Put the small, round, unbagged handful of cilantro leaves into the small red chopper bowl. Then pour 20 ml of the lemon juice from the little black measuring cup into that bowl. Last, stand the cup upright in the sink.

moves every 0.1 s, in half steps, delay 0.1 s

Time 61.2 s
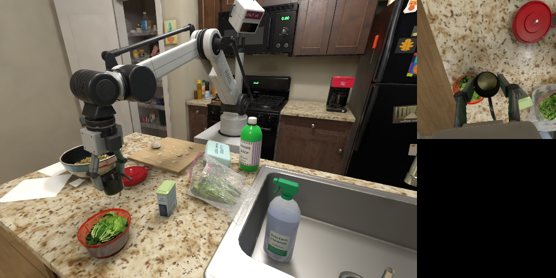C522 R431577358497600501551500586052e494491464

R517514405478518469500
R514512424483514473500
R511508444487510481500
R504504468491506488500
R502502483
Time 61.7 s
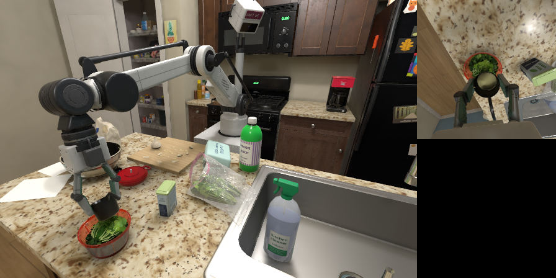C522 R434579341515598490560499580052e489503457

hold
R500500498
hold
hold
hold
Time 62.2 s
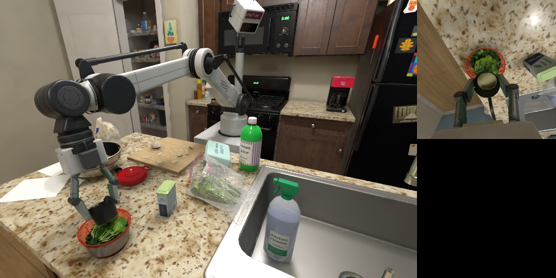C522 R434580340517598488560500580052e489503457

hold
hold
hold
hold
hold
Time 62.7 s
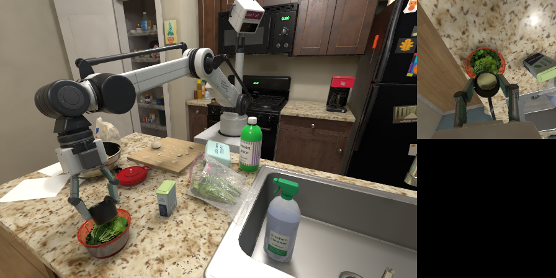C522 R434580340517598488560500580052e489503457

hold
hold
R497502497494500493500
R497502495488500485500
R494504493481500476500
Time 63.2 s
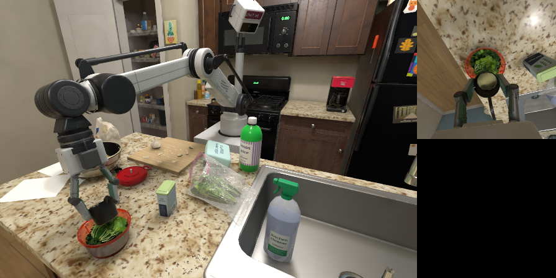C522 R434580340518597486560500580052e488503458

R495506495478500470500
R495506497476500469500
R496506501475500467500
R497504503476500471500
R497504503481500474500
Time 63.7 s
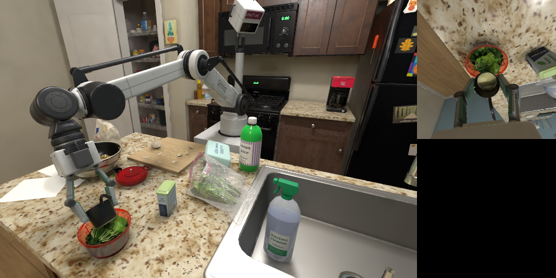C522 R433581339536589473560500580052e482505460

R497504503484500477500
R499504502484500479500
R497504503485500481500
R497502503485498481500
R498502500487498483500
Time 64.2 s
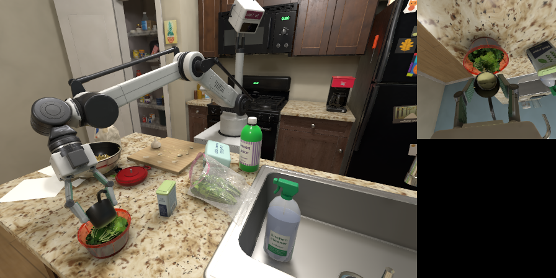C522 R433582340549579463560500580052e478507462

R496504501487500483500
R497502503488500485500
R497502503488500486500
R499504502490500486500
R498504500490500486500
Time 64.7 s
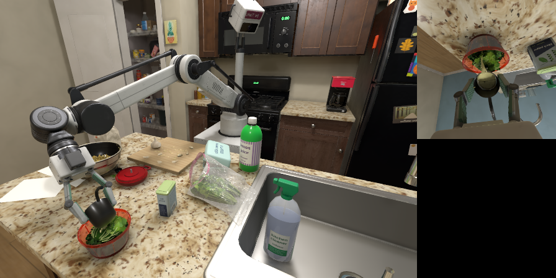C522 R432582340557570457560500580052e475509463

R498504500491500488500
R499502502491500488500
R499502502491500490500
R499502502493500489500
R498502500493500489500
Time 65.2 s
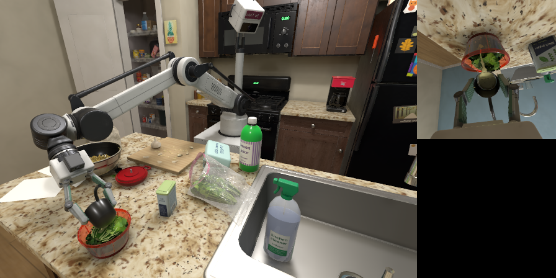C522 R432583340562562453560500580052e472511463

R498502500494500491500
R498502500494500493500
R498502500494500493500
hold
R499502502497500495500
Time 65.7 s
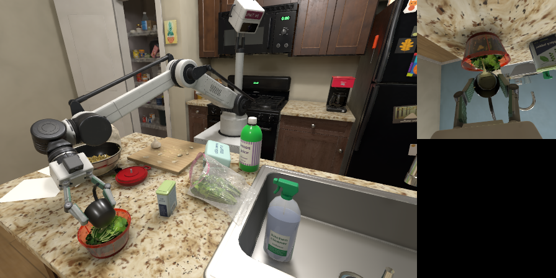C522 R432583340566557450560500580052e471513463

hold
hold
R500502500
hold
hold
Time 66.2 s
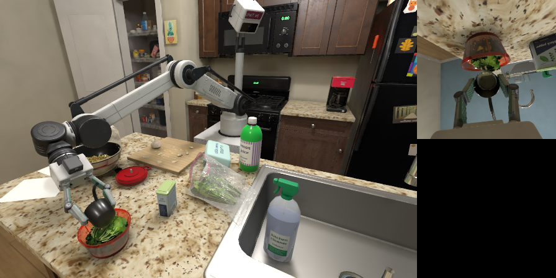C522 R432584341567555450560500580052e470514463

hold
R500498500503500503500
R502496500507500511500
R503492497515500519500
R507490496522500530500
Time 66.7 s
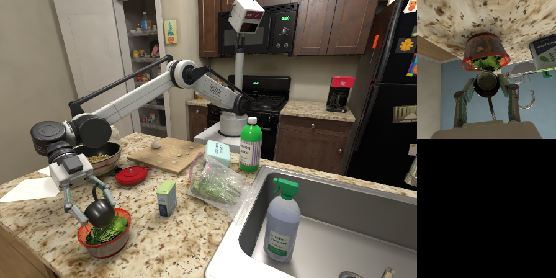C522 R432584341565558451560500580052e472512463

R507490494527500534500
R507488494529500540500
R505488497531500540500
R505488497531500540500
R505488497531500540500
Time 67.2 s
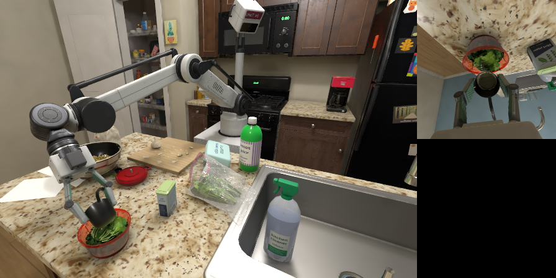C522 R433582340549579464560500580052e479506461

R505488497529500540500
R507490502529500542500
R508490506529500542500
R509490512531500542500
R512490515531500540500
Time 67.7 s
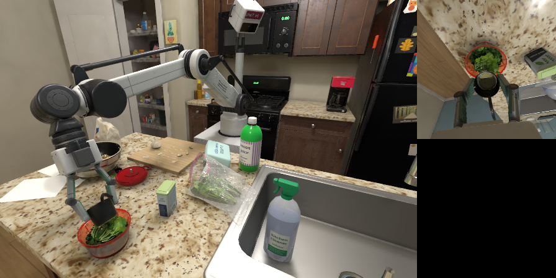C522 R434580340525595481560500580052e487503458

R513492519531500540500
R514492523531500540500
R515492525531500540500
R515494527531500540500
R513494526528500536500
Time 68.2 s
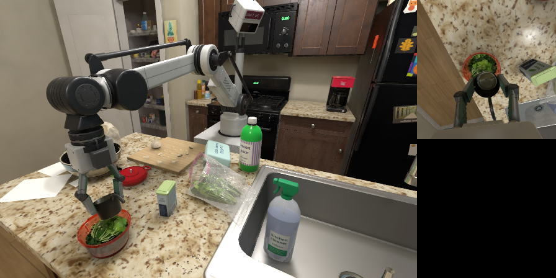C522 R437578344498600501560500580052e496499456

R513496526525500533500
R513496526524500531500
R513496526522500530500
R509496518518500522500
R505498511
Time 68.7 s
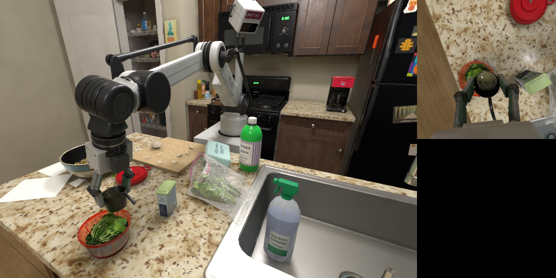C522 R439577349476596517560500580052e502497455

hold
hold
hold
hold
hold
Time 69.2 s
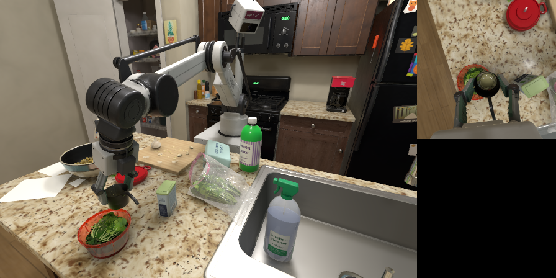C522 R439577350473594521560500580052e503497454

hold
hold
hold
hold
hold
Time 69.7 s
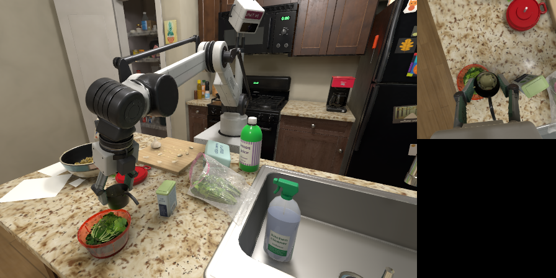C522 R439577350473594521560500580052e503497454

hold
hold
hold
hold
hold
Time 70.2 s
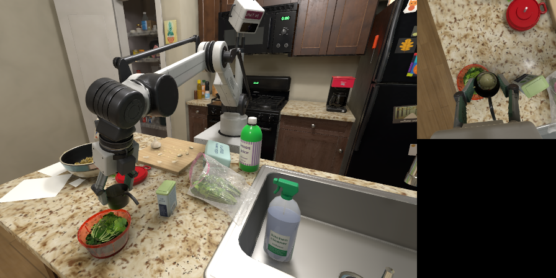C522 R439577350473594521560500580052e503497454

hold
hold
hold
hold
R515494502
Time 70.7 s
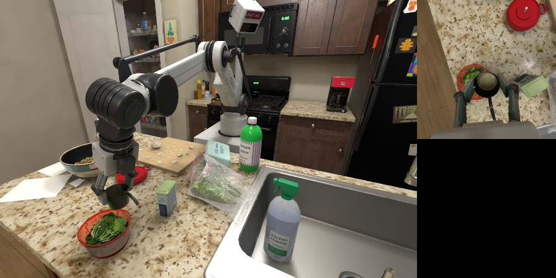C522 R439577350473594521560500580052e503497454

R534486506500498500500
R564474509500496500500
R590464512500494500500
R613456515500492500500
R628450517500492500500
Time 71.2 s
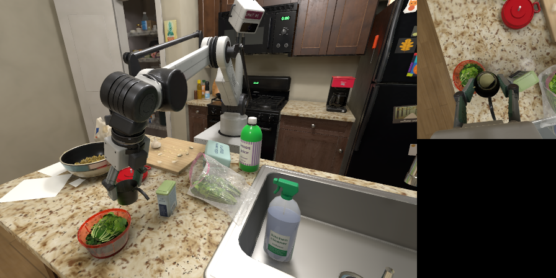C522 R449573352472594520558500581052e510489458

R637446519500492500500
R639446520500490500500
R641450520502490500500
R641454520502490500500
R643460519501490498500
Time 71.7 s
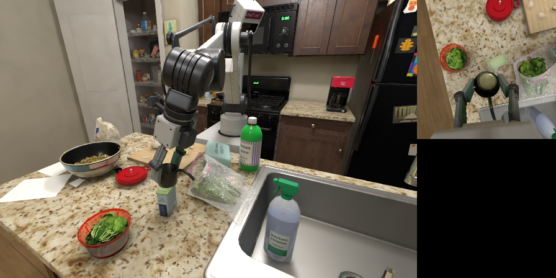C522 R476563356470594518553500585052e522477467

R646466521500492498500
R648474520500492498500
R648480520500490500500
R648486520502490500500
R648492520502490500500
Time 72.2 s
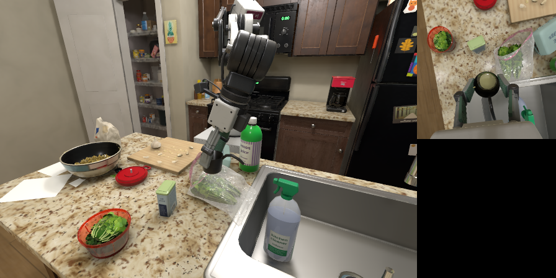C522 R505557360469594516547500588052e534470474

R649496520500490500500
R649498520500490498500
R650500522500490498500
R650500522501490498500
R649500520502490500500
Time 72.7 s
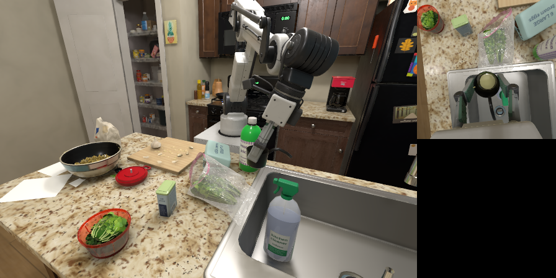C522 R535556364468594514541500591052e544467479

R649500520500490500500
R649500520500490500500
R650500522500492498500
R649506520500492498500
R645516519500490498500
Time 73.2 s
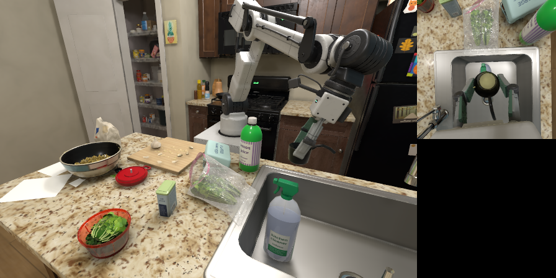C522 R564556368467594512534500594052e554468481

R632544518
R613574515502492500500
R579606511
R547630507
R522642505
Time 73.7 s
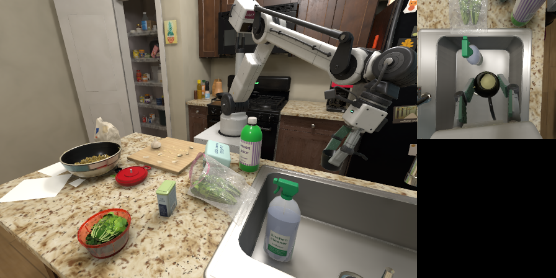C522 R587569371467594510529500596052e563473476

R509648502
R504648501
R502650500
R500650500
R500650500
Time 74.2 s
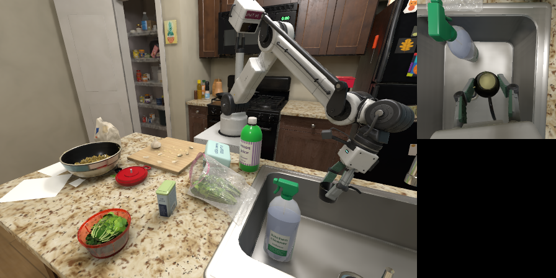C522 R589598372467594510529500596052e568483466

R500650500
R500648502
R500640502
R500628502
R500602500
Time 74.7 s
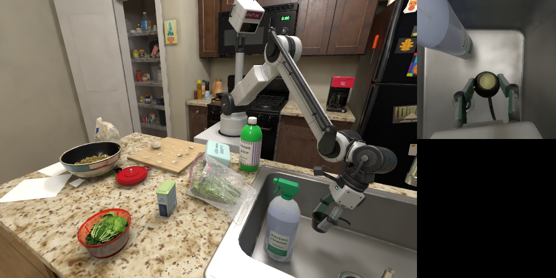C522 R589627372467594510529500596052e572497455

R500574500
R500544500
hold
hold
hold
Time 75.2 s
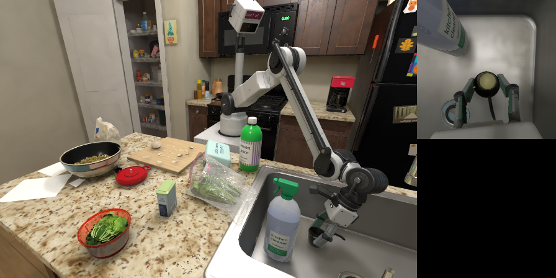C522 R589639372467594510529500596052e574503451

hold
hold
R500504500
R500510500
R500514500
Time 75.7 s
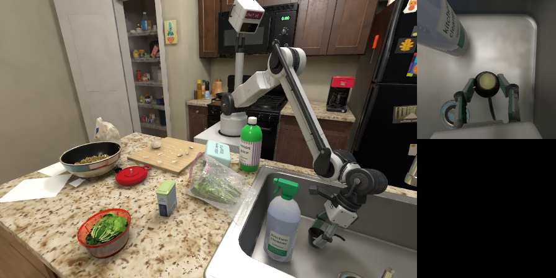C522 R589640372467594510529500596052e574504451

R500516500
R500514500
R500514500
R500516500
R500500500
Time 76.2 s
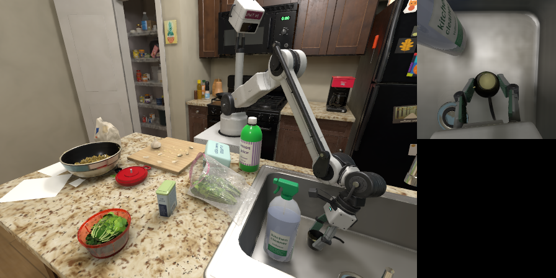C522 R589642372467594510529500596052e574505450

hold
hold
hold
hold
hold
